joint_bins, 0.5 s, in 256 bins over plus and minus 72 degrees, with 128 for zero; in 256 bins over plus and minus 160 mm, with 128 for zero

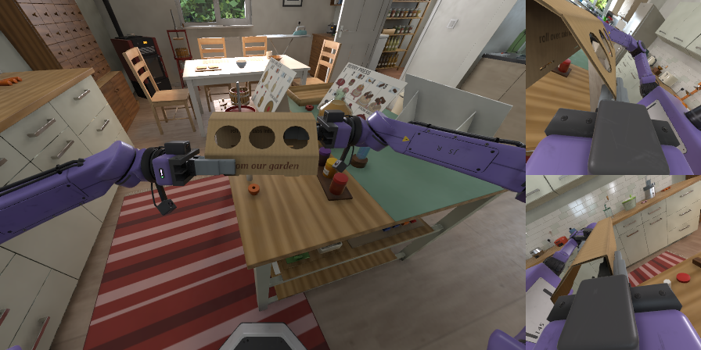R joints 135 52 50 101 47 -60 -71, 502 -65 1069, 1 100 0, 98 -1 -21, 6. L joints 120 74 73 126 19 -45 -47, 394 63 1056, -1 -100 0, -92 1 40, 6. Torso joints 553. Base. Camera 132 -1 1280, 72 0 -69, 0 -100 0

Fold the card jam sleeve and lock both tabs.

137 130 120 136 132 129 166 10 113 125 142 122 123 127 88 12 128 128 128 128
